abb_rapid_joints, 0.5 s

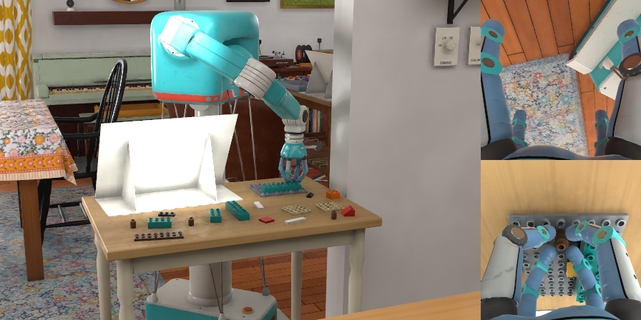R joints 66 28 -98 95 -114 64 1, 358 -102 769, -1 -2 -100, -6 -100 2, 21, tips 0 -17 123, 16 0 123, 0 18 123, -17 0 123. L joints -39 6 3 49 61 -14 98, -131 349 477, 7 -3 -100, 97 -22 8, 126, tips 0 73 123, 73 0 123, 0 -73 123, -73 0 123. Torso joints 512. Base. Camera 1049 -2120 1339, -39 89 -23, 92 40 0
T_ROB_R: MoveAbsJ [66.3,28.4,-98.1,95.1,-113.9,63.9,0.7], vmax, fine, tool0;
T_ROB_R: g_MoveTo 20.8;
T_ROB_R: Set_thumb [0.0,-16.6,122.9];
T_ROB_R: Set_index [16.2,0.0,122.7];
T_ROB_R: Set_middle [0.0,17.5,122.9];
T_ROB_R: Set_ring [-17.2,0.0,123.0];
T_ROB_L: MoveAbsJ [-39.1,6.1,2.8,48.5,61.2,-14.5,98.3], vmax, fine, tool0;
T_ROB_L: g_MoveTo 126.1;
T_ROB_L: Set_thumb [0.0,72.7,123.1];
T_ROB_L: Set_index [72.8,0.0,123.1];
T_ROB_L: Set_middle [0.0,-72.8,123.1];
T_ROB_L: Set_ring [-72.8,0.0,123.1];
Set_torso [511.6];
Set_base [0.0,0.0,0.0];

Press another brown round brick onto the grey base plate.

T_ROB_R: MoveAbsJ [69.0,30.7,-96.5,99.7,-111.9,66.4,2.0], vmax, fine, tool0;
T_ROB_R: g_MoveTo 20.9;
T_ROB_R: Set_thumb [0.0,-16.0,122.7];
T_ROB_R: Set_index [17.1,0.0,123.1];
T_ROB_R: Set_middle [0.0,17.8,123.1];
T_ROB_R: Set_ring [-16.8,0.0,123.4];
